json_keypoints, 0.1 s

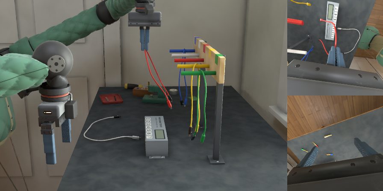R 592 -584 173, 0 0 -100, 0 100 0, 110. L 757 -88 338, -1 0 -100, -100 -2 1, 2. Camera 856 -1351 528, -8 96 -28, 100 8 -1
{"right": {"points": [592.8, -583.6, 293.2, 592.5, -648.5, 173.1, 592.5, -518.5, 173.2]}, "left": {"points": [758.5, -87.4, 458.2, 746.4, -88.1, 338.3, 768.6, -87.7, 338.1]}}

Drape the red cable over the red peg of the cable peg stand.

{"right": {"points": [592.6, -583.4, 293.4, 592.4, -648.3, 173.4, 592.4, -518.3, 173.4]}, "left": {"points": [808.0, -111.7, 457.7, 797.9, -112.0, 337.6, 818.3, -110.8, 337.7]}}
